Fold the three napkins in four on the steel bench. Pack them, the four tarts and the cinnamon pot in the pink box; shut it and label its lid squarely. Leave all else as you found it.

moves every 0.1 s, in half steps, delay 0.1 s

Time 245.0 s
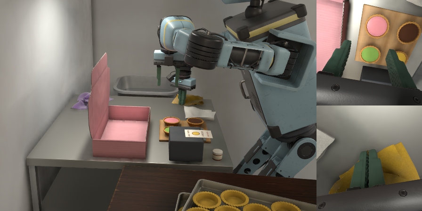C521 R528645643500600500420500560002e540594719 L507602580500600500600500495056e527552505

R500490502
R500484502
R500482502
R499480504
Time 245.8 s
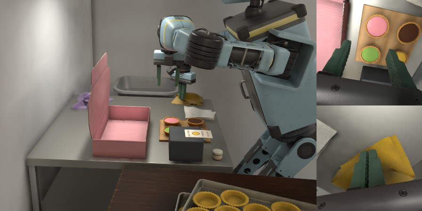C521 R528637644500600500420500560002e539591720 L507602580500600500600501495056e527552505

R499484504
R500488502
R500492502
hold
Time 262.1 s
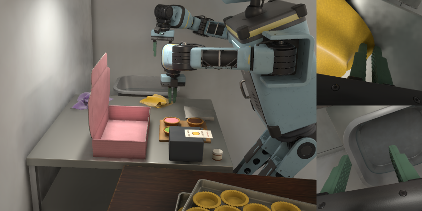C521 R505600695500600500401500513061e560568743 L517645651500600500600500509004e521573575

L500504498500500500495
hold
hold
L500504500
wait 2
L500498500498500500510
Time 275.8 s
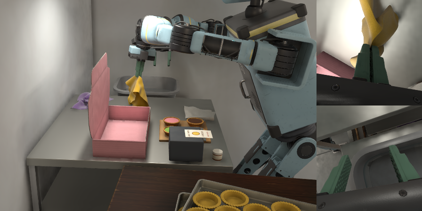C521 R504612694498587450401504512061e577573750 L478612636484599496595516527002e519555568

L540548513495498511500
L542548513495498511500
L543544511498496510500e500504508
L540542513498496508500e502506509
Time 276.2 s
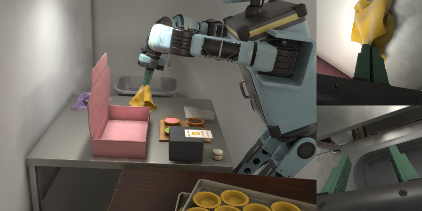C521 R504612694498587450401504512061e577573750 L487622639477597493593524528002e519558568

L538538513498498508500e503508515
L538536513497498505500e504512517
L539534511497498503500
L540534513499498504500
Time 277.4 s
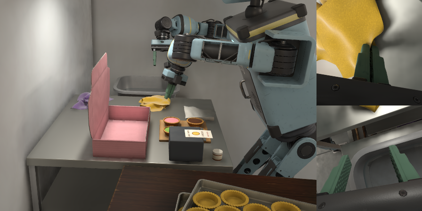C521 R504612694498587450401504512061e577573750 L512639647471595490590531532002e522565578

L540510515504498491500
L539506517502498490500e505524507
L536506514502498490500e505536505
L528506512504498493500e503528503
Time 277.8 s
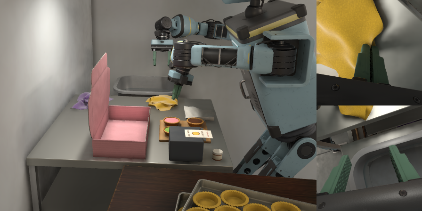C521 R505612694498587450401504512061e577573750 L522641651479597492591523534002e523574579

L521502509503498495500
L517502506501498494500
hold
hold
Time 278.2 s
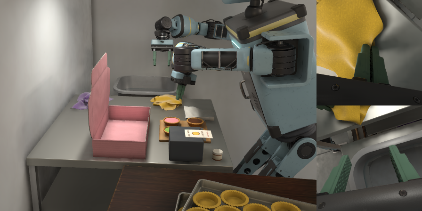C521 R504612694498587450401504512061e577573750 L525642652482598493592519535002e523575580

L500500500
hold
L500500500500500500510
L502500502500500500508
L503500503500500500511e502514500
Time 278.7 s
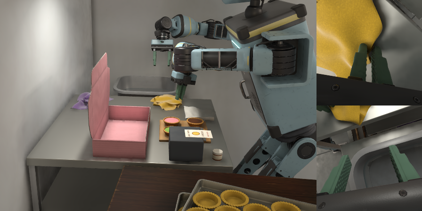C521 R504612694498587450401504512061e577573751 L525642652482598493592519535012e523576580

L505498503
L504496501500500500510
L500482498502502500500
R500500500500500500496 L499468494502504498503
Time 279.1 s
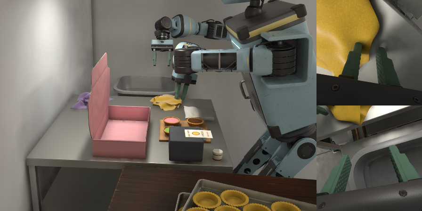C521 R504612694498587450401504512061e577573751 L526641652482598493592519535024e524577580

R497502493502500500500 L497450487505508497500
R495506487504498501496 L494440482505510495503
R491508477508498500500 L491442477507512495500
R486512468512498501497 L489452477507514495500
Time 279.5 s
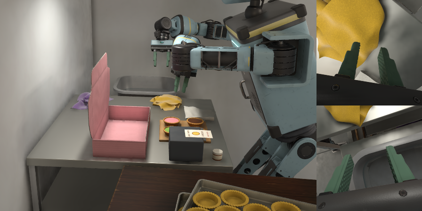C521 R504612692498588452401504512053e575574750 L525630649485599498594515530030e521573575

R484516460514496501500 L480468471507514495500
R481518455516496501496 L471480465508516493500
R480520451518496502500 L457486456508518493500
R479520446518496500496 L446488449508520492500e489496428
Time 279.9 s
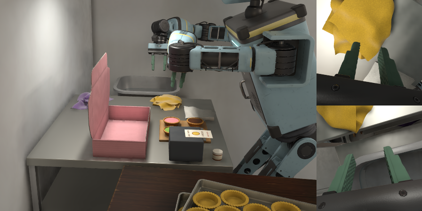C521 R500617682499593464400502509046e564577745 L518623641489599506598510518030e517570561

R479520446518496500500 L436490445508520492500
R478518450518496502496 L432490444510520492500
R481518455516496501500 L436494447510520492500
R484514460514498501497 L441492450508518493500
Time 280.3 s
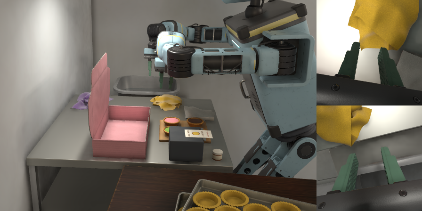C521 R496620672499597475400501506038e554578738 L506621631496599513600503505030e516571548

R489512467512498501500 L453494461507514495500
R491508477508498502500 L465498472505510497500
R494504489504498501500 L481500486
R498502498502500500500 L495500497500502500500
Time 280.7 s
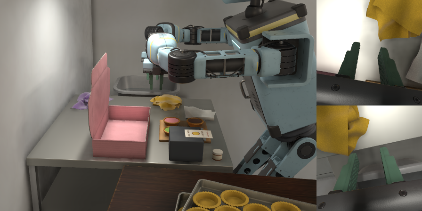C521 R493623666499598482400500504035e546579732 L496620623501598518600500496030e516572539

hold
hold
R500512490504492501500
R502524482508484500500
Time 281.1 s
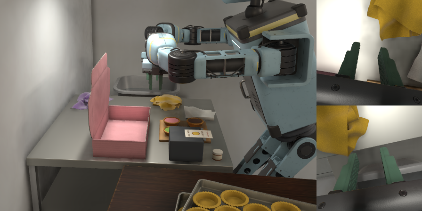C521 R493624665499599484400499502035e545579730 L496620623501598518600500495030e516572539

R501536476512476501500
R500540473516474501497
R500544473516474501500
R499544475514476503500e478508471
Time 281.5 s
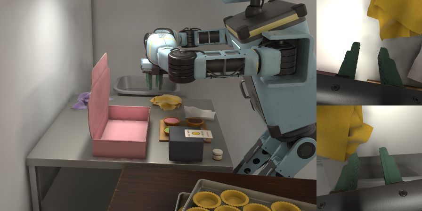C521 R493631660501600493401500486032e541581726 L496620623501598517600500495030e516572539

R500542482510480502500
R501536488506486501500
R501532494504494501500
R500528498
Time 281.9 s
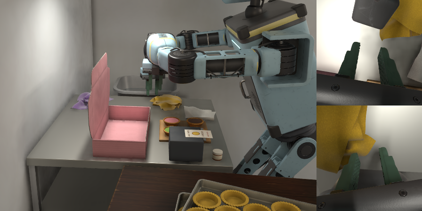C521 R493639657500600500404500473032e538584720 L496620623501598517600500495030e516572539

R500524500
R500522500
R500518500
R500512500
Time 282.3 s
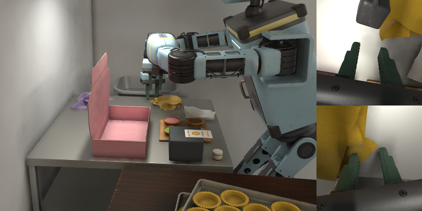C521 R493645657500600500404500473032e538587720 L496620623501598517600500495030e516572539

R500506500
R500504500500500500495
hold
hold
hold
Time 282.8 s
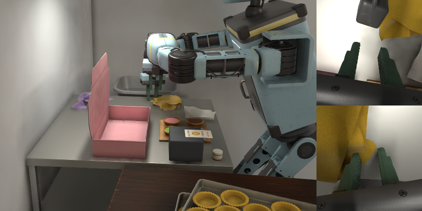C521 R493645657500600500404500473027e538587719 L496620623501598518600500495030e516572539

R498504500500500500496
hold
hold
R500504500500500500496
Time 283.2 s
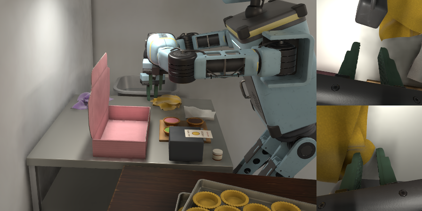C521 R493645657500600500404500473023e538587719 L496620623501598517600500495030e516572539

hold
R500504500500500500495
hold
R500504502500500500496
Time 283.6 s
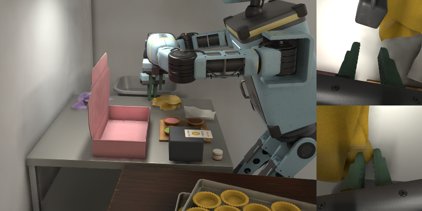C521 R493645657500600500404500473014e538587719 L496620623501598517600500495030e516572539

hold
hold
R500504500500500500497
hold
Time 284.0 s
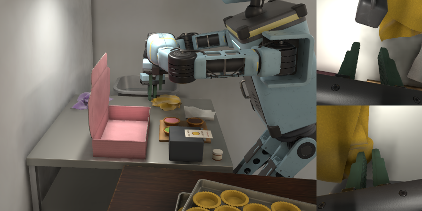C521 R493645657500600500404500473006e538587719 L496620623501598518600500495030e516572539

R500504500500500500497
hold
R500504500500500500506
hold
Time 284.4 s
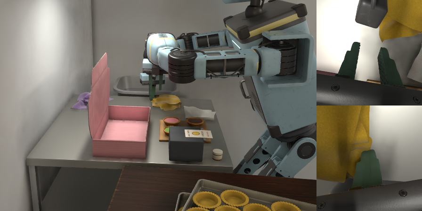C521 R493645657500600500404500473000e538587719 L496620623501598517600500495030e516572539

hold
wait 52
R502498502
R502490502
R500484500500502500495
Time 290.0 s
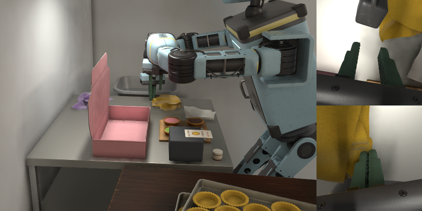C521 R493645657500600500404500473002e538587719 L496620623501598518600500495030e516572539

R500482500
R500488500500500500500
R500496500
hold
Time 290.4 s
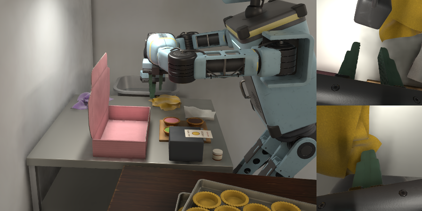C521 R493642657500600500404500474000e538586720 L496620623501598518600500495030e516572539

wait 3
R500498500500490500510
R500496502500482500500
R501496504500476500500
R501496504500472500506
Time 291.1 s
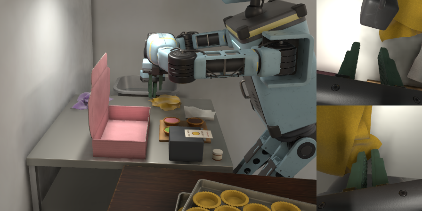C521 R493642657500600500406500467010e538585720 L496620623501598517600500495030e516572539

R502494502500468500500
R502494502500466500505
R501496504500468500500
R501496504500470500506e499488504
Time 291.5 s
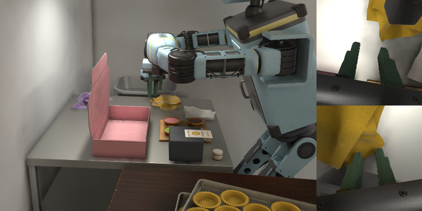C521 R494640658500600500416500446021e538584721 L496620623501598518600500495030e516572539

R502496502500472500500
R502496500500476500505
R502498502500484500500
R502500502500490500500
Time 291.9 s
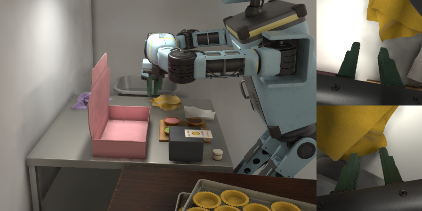C521 R494640658500600500430500429032e538582722 L496620623501598517600500495030e516572539

R500506500500494500500
R500514500
R500522500 L500500500
R500526500
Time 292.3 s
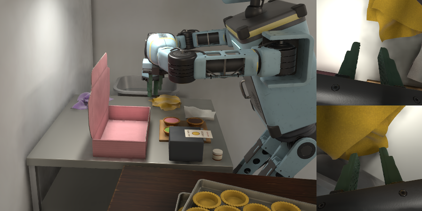C521 R494641659500600500432500426032e538583722 L496620623501598518600500495030e516572539

R500522500
R500516500
R500508500
R500506500
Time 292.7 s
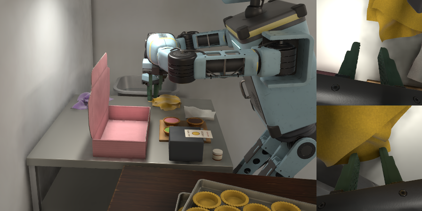C521 R494645659500600500432500426032e539585721 L496620623501598517600500495030e516572539

hold
hold
R500506500500500500494
hold
R500506500500500500490
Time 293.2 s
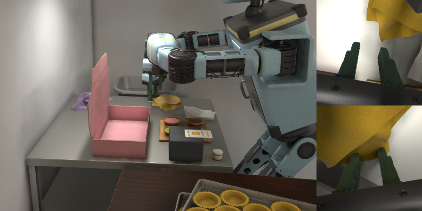C521 R494645659500600500432500426027e539585721 L496620623501598518600500495030e516572539

hold
R500506500500500500505
hold
hold
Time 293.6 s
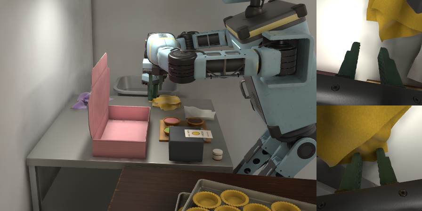C521 R494645658500600500433500426024e539585721 L496620623501598518600500495030e516572539

hold
R502506500500500500495
hold
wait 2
R500506502500500500495
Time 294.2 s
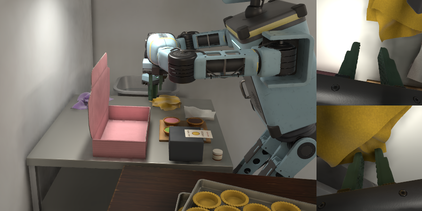C521 R494645658500600500433500426019e539585721 L496620623501598518600500495030e516572539

hold
hold
hold
R500506500500502500496
hold
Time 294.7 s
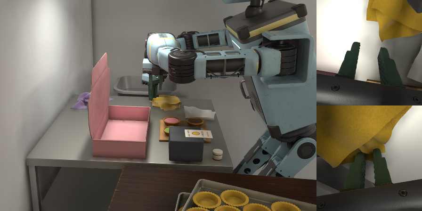C521 R494645658500600500433500426014e539585721 L496620623501598518600500495030e516572539

hold
hold
R500506500500500500497
hold
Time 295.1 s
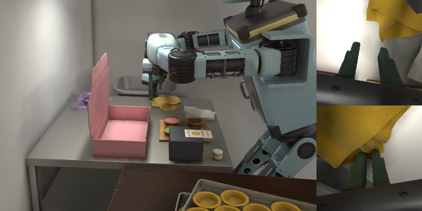C521 R494645658500600500432499427006e539585721 L496620623501598518600500495030e516572539

R502506500500500500503
hold
R500506502500500498497
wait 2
R502506500502500500505
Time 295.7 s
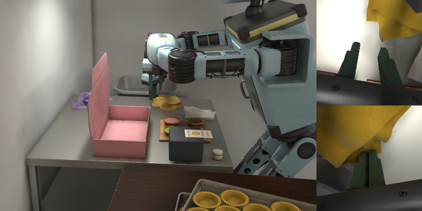C521 R494645658500600500432500426002e539585721 L496620623501598518600500495030e516572539

hold
R502506500500500500495
hold
hold
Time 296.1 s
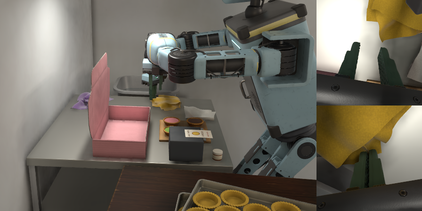C521 R494645658500600500432500426002e539585721 L496620623501598518600500495030e516572539

R500502500
R500496500
R500488500
R500482500
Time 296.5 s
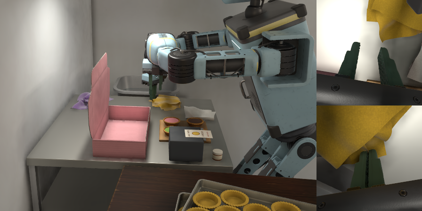C521 R494645658500600500432500426002e538585721 L496620623501598517600500495030e516572539

R500484500
hold
hold
hold
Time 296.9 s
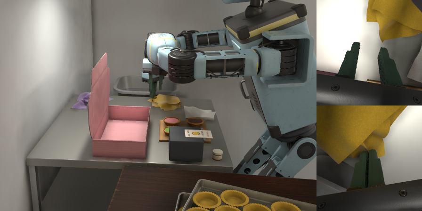C521 R494642658500600500432500426002e538584721 L496620623501598517600500495030e516572539

hold
R504488501498504500500
R506472501496508499500
R505458503494512501500
R505452503494514501500 L500500500500500500503
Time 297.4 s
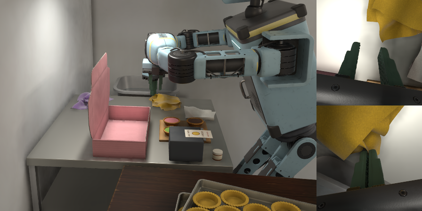C521 R495638659500600498429499429002e539583722 L496620623501598518600500495030e516572539

R506444501492516498500 L498498498502500500500
R506440501492518498500e505472513 L497496497504500499503
R505436503492520498500 L495492493506500499500
R505434503490520498500 L494488490510500500500
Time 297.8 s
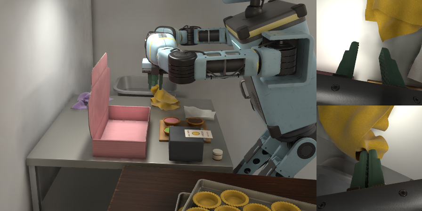C521 R496626659500600493421495439002e540578725 L496619623501598520600500495034e516573538

R503438503490520498500 L493484486515500499500
R502440502492520498500 L491480484516500500500
R500440500490518498500 L489478483516500500500
R500440502489516495500 L488474481519500498503
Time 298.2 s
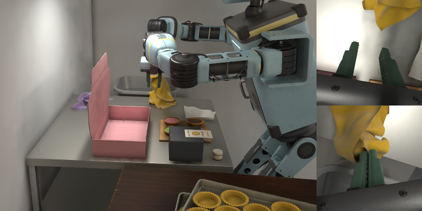C521 R496612660499599486413493452002e542573728 L494615620501595530600500495034e517574531

R499438504487516493500 L488474479521500498500
R498434502487518493500e503472507 L486472479523500499500e515506452
R496432501487520495500 L486472479525500499500
R494430501485520495500 L486470479523500499500
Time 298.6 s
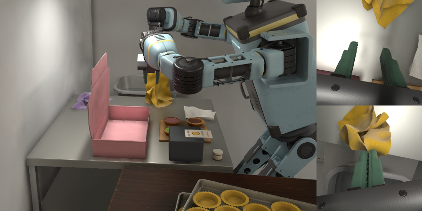C521 R496596660501597475406492467002e543567729 L491609615502588547600500495037e520576519

R494430501485520493500 L486472479523500499500
R491430502485520493500 L486472479523500499500
R492430500487518495500 L488474479520500500500
R492432500487518495500 L488474481518500500503
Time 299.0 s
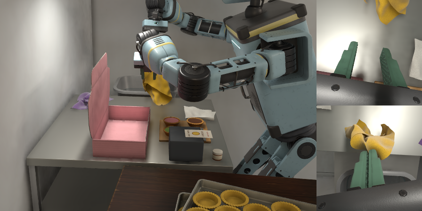C521 R494581661501594465402494481002e543563729 L488603610503580561600500495037e524579512

R492434500487518493500 L489478483516500500500
R491440502487518493500e500474498 L491482486515500499500
R491444502489516495500 L492484488513500499500
R491450502489514495500 L495488493510500500500
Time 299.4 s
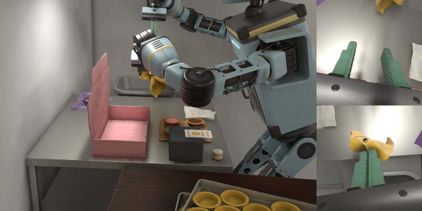C521 R492567661500590456400497495002e542557728 L486598607503572569600500495040e526581508

R492454500491512496500 L497494495
R494464501493510496500
R496472501494508499500
R496480501496508499500
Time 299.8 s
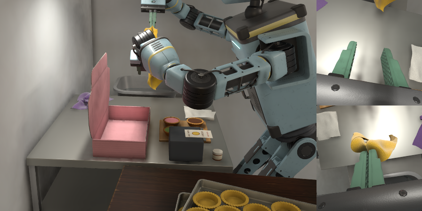C521 R491560661499587451400499502002e542555727 L485597606503571571600501495040e527582507

R498488500
hold
hold
R500502500498500500500
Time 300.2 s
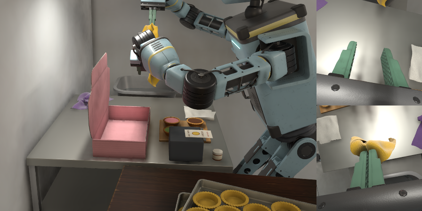C521 R491557661497587450400500505002e542554727 L485598606503571571600501495040e527582507

hold
R500500502500500500500
hold
hold
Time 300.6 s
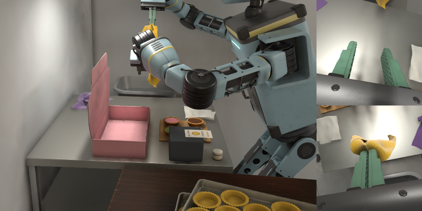C521 R491558661498587450400500505002e542554727 L485598606503571571600501495040e527582507

hold
hold
hold
hold
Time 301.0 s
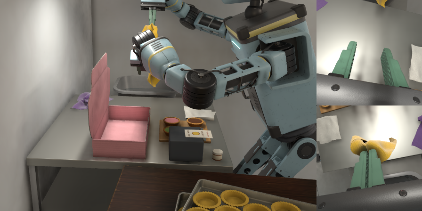C521 R491558661498587450400500505002e542554727 L485598606503571571600501495040e527582507

hold
hold
hold
hold
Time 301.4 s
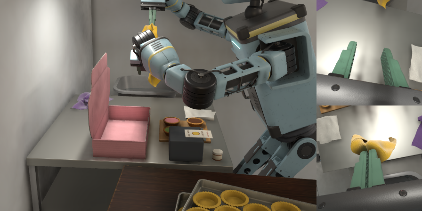C521 R491558661498587450400500505002e542554727 L485598606503571571600501495040e527582507

hold
hold
hold
hold
hold
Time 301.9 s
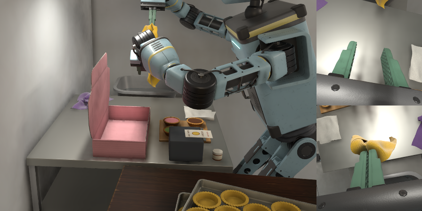C521 R491558661498587450400500505002e542554727 L485598606503571571600501495040e527582507

hold
hold
hold
L492498519507504497500
L481496539515510497500
